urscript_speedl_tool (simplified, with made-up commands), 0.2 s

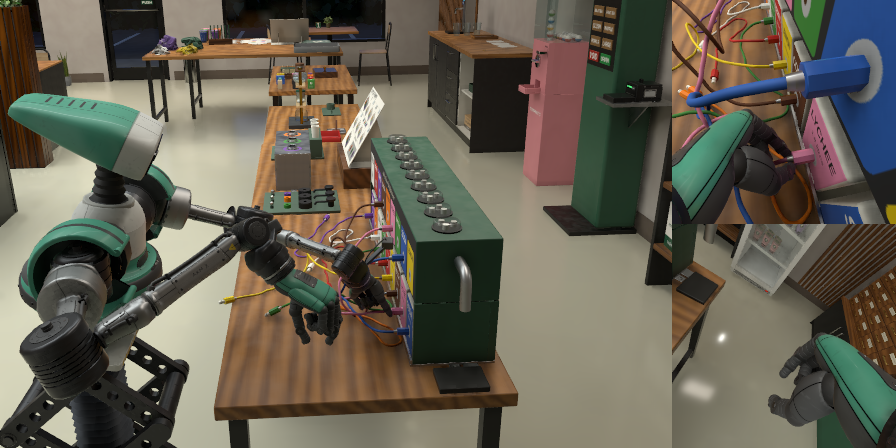R -41 612 1053, 1 100 0, 99 -1 -13, 14, tips 15 27 124, 15 67 125, 7 43 74, -10 40 66, -21 39 59. L 115 816 1527, 54 84 -7, 19 -20 -96, 0, tips 14 -38 123, 16 -59 126, 7 -44 68, -10 -41 60, -21 -40 55. Base. Camera 875, -1 36 93, 100 2 0

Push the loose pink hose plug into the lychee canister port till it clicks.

right: speedl(in_tool([0.000, 0.000, 0.000, 0.00, 0.00, 0.00]), a=5)
right: rq_move(219)
right: set_thumb([0.000, 0.000, 0.000])
right: set_index([0.000, 0.000, 0.000])
right: set_middle([0.000, 0.000, 0.000])
right: set_ring([0.000, 0.000, 0.000])
right: set_little([0.000, 0.000, 0.000])
left: speedl(in_tool([0.015, 0.002, -0.046, 0.00, 0.00, 0.00]), a=5)
left: rq_move(214)
left: set_thumb([0.002, 0.021, -0.003])
left: set_index([-0.004, -0.012, -0.009])
left: set_middle([0.000, 0.000, 0.000])
left: set_ring([-0.005, -0.001, 0.012])
left: set_little([0.000, 0.002, 0.012])
set_base([0.000, 0.000, 0.00])
